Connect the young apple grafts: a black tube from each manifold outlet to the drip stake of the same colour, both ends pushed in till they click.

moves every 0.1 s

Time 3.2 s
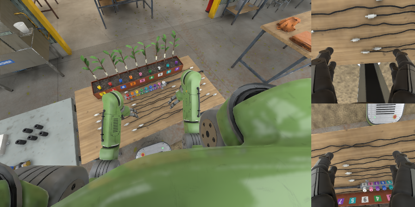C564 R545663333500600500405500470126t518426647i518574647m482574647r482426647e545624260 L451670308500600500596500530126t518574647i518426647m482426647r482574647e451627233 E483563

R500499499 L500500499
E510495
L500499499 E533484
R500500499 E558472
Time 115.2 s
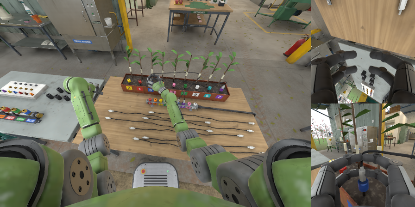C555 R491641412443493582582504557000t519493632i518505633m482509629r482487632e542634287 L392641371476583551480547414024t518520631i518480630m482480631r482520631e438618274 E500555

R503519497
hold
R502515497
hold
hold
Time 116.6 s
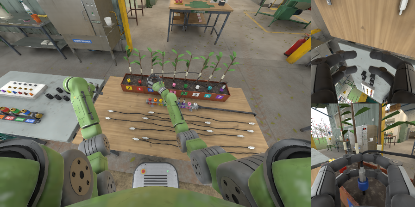C555 R491641411443494582582504557000t519493632i518505633m482509629r482487632e543634284 L392641370476583551480547414024t518520631i518480630m482480631r482520631e438618273 E500555

R501498498t499524477i500465463m500467472r500536467
R501499498t499510488i500482482m500483488r500521484
R501500498t499493497i500507495m500504499r500501496
Rt499488499i500515498m500511501r500494498
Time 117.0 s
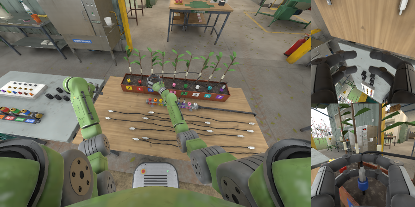C555 R492641411443494582582504557000t519490630i518506631m482510629r482486632e543634284 L392641370476583551480547414024t518520631i518480630m482480631r482520631e438618273 E500555

Rt500487500i500517499m500512502r500493498
Rt500491501i500516501m500511502r500493499
Rt500498500i500511500m500504501r500497500
Ri500503500m500500501
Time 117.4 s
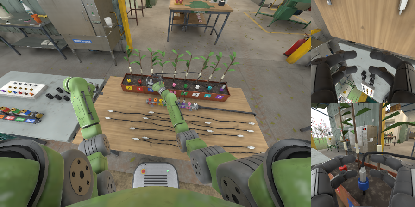C555 R491641411443494582582504557029t518479630i518524630m482522631r482479630e543634285 L392641370476583551480547414024t518520631i518480630m482480631r482520631e438618273 E500555

Ri500497501m500498500r500501501
hold
Ri500496501
hold
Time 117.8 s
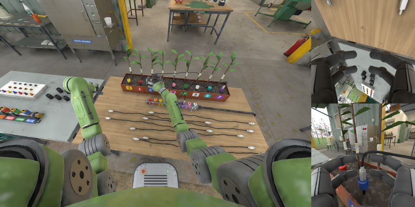C555 R491641411443494582582504557025t518480630i518521631m482520631r482480631e543634285 L392641370476583551480547414024t518520631i518480630m482480631r482520631e438618273 E500555

R502500499
hold
R502499498
R502499498
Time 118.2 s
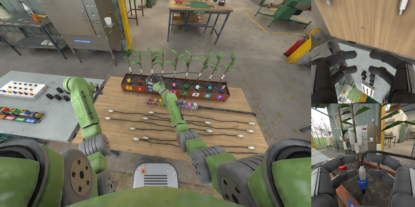C555 R492642411443494582582504557024t518480630i518520631m482520631r482480631e543634285 L392641370476583551480547414024t518520631i518480630m482480631r482520631e438618273 E500555

hold
hold
R510495486 L505498501501501500500
R518488473 L510498502
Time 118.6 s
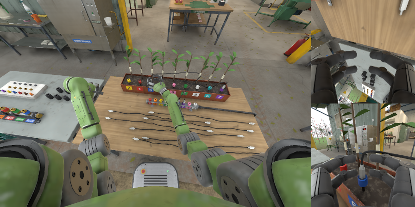C555 R495641408444495582582504557024t518480630i518520631m482520631r482480631e544635282 L393641370476583551479547414024t518520631i518480630m482480631r482520631e439618273 E500555

R520475465501499501500 L514496503501501500500
R517458466501497501500 L516495503501501500500
R516448473501498499500 L517496504502501499500
R519445481501499497500 L519497505502501499500
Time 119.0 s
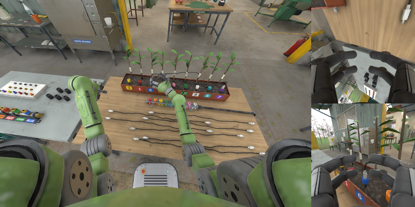C555 R501624396442494581581503558024t518480630i518520631m482520631r482480631e547638270 L399640373478582553479549416024t518520631i518480630m482480631r482520631e440618273 E500555

R532452491503502493500 L520497506502501499500
R546465499504504487500 L522496507502502499500
R556480504504505482500 L523495506502502498500
R561491505504505479500 L524494506502501498500
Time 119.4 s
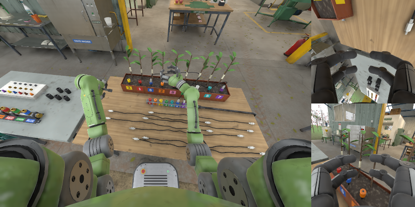C555 R521612396446502584583483554024t518480630i518520631m482520631r482480631e552634269 L409638376480581556478552417024t518520631i518480630m482480631r482520631e443618273 E500555

R563498504504505477500 L524495505502501498500
R563499501504505476500 L523495505503502498500
R562497498504505476500 L522495504503502498500
R562495496503506475500 L522494504502502498500
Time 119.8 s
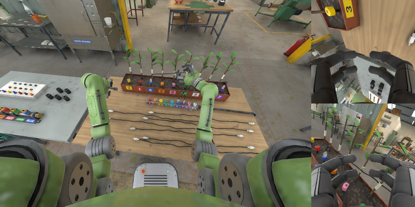C555 R547611396454514588575453546024t518480630i518520631m482520631r482480631e558632272 L418636378484579559477555420024t518520631i518480630m482480631r482520631e445618273 E500555

R562494494502506475500 L523494504502502498500
R561494492501506475500 L522495505503502498500
R560493490500507476500 L522495504503502497500
R559493488499507477500 L522495504502501497500
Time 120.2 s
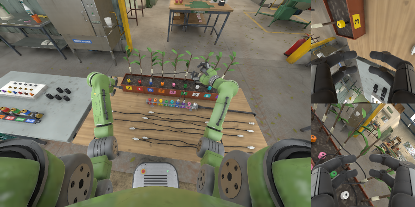C555 R573610393470526592557428540024t518480630i518520631m482520631r482480631e564630274 L428634380488578562477559422024t518520631i518480630m482480631r482520631e447618272 E500555

R559492485498507477500 L523494504502502497500
R559492484497507477500 L523494504503502497500
R558492482496508479500 L522494503503502496500
R557493480495508480500 L522494503503502496500
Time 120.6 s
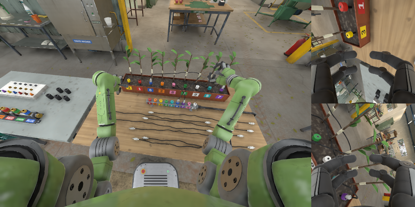C555 R598607386489537592536415539024t518480630i518520631m482520631r482480631e570626274 L437632382493576565478562425024t518520631i518480630m482480631r482520631e449618272 E500555

R556497478492507481500 L522494503502502497500
R555500477491507482500 L522494503502502497500
R555506475489507483500 L522494503502501496500
R553511474487507485500 L522495503502501496500
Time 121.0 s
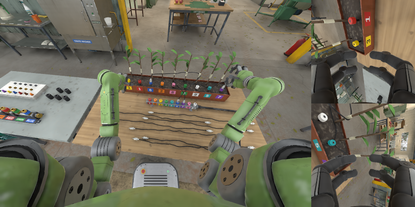C555 R623609377508550586518414548024t518480630i518520631m482520631r482480631e577623275 L447630384498574567480565427024t518520631i518480630m482480631r482520631e451617273 E500555

R550516472485506488500 L522495503502501496500
R548521471483506490500 L522494502502502496500
R544526469481505492500 L522494502502501496500
R540530469480504495500 L522494502502501496500
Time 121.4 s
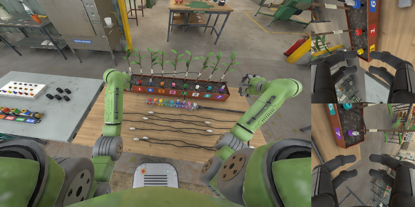C555 R643619364522568570512427567024t518480630i518520631m482520631r482480631e583620275 L456628386502572569482568429024t518520631i518480630m482480631r482520631e453617273 E500555

R536536468479503498500 L521495502502501496500
R531539468479502500500 L521495501502501496500
R526543468478501502500 L520496501502501497500
R522545468477500504500 L518495501501501497500
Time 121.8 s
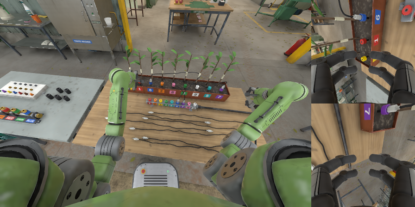C555 R656637350521586546514451586024t518480630i518520631m482520631r482480631e589617276 L466626387507570571485571431024t518520631i518480630m482480631r482520631e454617274 E500555

R516548469476498507500 L516496501501501497500
R512547470476497509500 L515496500501500497500
R508543471477497510500 L513496500501500497500
R506536473479497509500 L511496500
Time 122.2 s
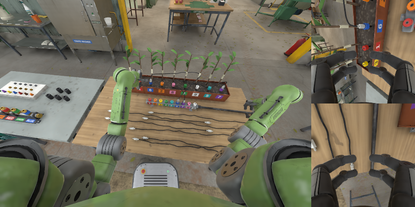C555 R660657337508599515514484598024t518480630i518520631m482520631r482480631e596612279 L472624387510569571487572432024t518520631i518480630m482480631r482520631e456616274 E500555

R503527477483497508500 L509497500501501498500
R502518482488498506500 L507498499
R500508490494499503500 L504498498
L501499498500500499500
